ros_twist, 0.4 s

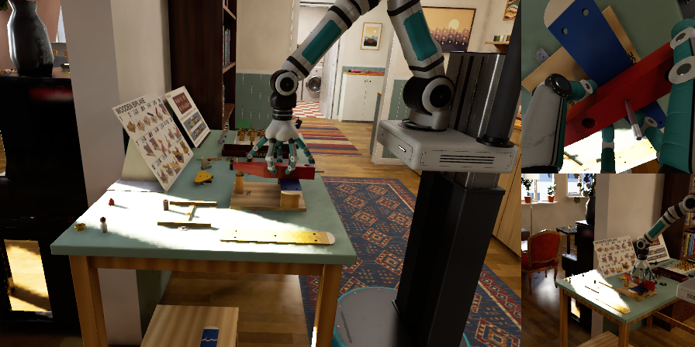R 513 81 106, -2 0 -100, -1 100 0, 55, tips 0 -35 147, 102 -33 137, 21 28 147, -21 29 146, -103 -33 137. Base. Camera 591 1127 455, -2 -94 -34, -100 0 4

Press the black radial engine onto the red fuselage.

twist: {linear: {x: 0.000, y: 0.000, z: 0.031}, angular: {x: 0.00, y: 0.00, z: 0.00}}
gripper: {position: 0.055}
thumb: {thumb_x: 0.000, thumb_y: 0.000, thumb_z: 0.000}
index: {index_x: 0.014, index_y: -0.003, index_z: -0.010}
middle: {middle_x: -0.002, middle_y: -0.001, middle_z: 0.000}
ring: {ring_x: 0.000, ring_y: 0.000, ring_z: 0.000}
little: {little_x: -0.013, little_y: -0.005, little_z: -0.010}
cmd_vel: {linear: {x: 0.000, y: 0.000}, angular: {z: 0.000}}
